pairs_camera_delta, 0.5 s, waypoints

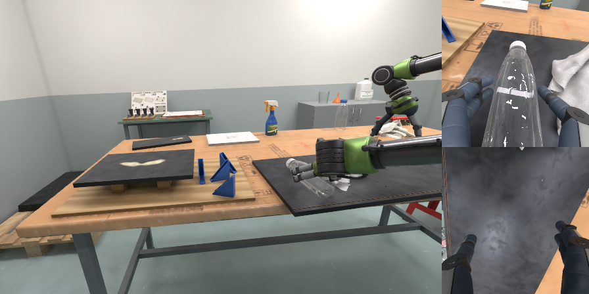R 670 -41 809, 4 95 31, -46 -26 85, 126, tips 0 -75 146, 12 74 147, -12 74 147. L 292 92 700, -14 33 93, 98 -10 19, 73, tips 0 46 146, 12 -44 147, -12 -44 147. Base. Camera 367, -3 -95 -31

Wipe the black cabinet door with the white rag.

R: position x=+0 y=+0 z=+0 rotation rx=+0.1 ry=+0.0 rz=+0.1 | L: position x=+0 y=-22 z=-11 rotation rx=-0.1 ry=+0.0 rz=+0.0 grip=+10 thumb thumb_x=+0 thumb_y=+4 thumb_z=+0 index index_x=+0 index_y=-5 index_z=+0 middle middle_x=+0 middle_y=-5 middle_z=+0
